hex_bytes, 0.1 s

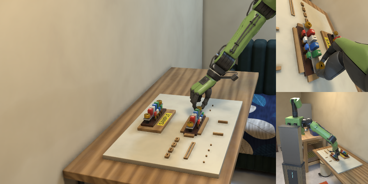R 235 601 1426, -11 98 15, -90 -4 -44, 9, tips 15 30 124, 15 64 125, 6 44 70, -10 40 62. Base. Camera 1491, -2 34 94, 100 5 0

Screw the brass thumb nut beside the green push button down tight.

7FE7FF7F78348D3A1EFFF8008008008008008008018037EB8008007EB800800800
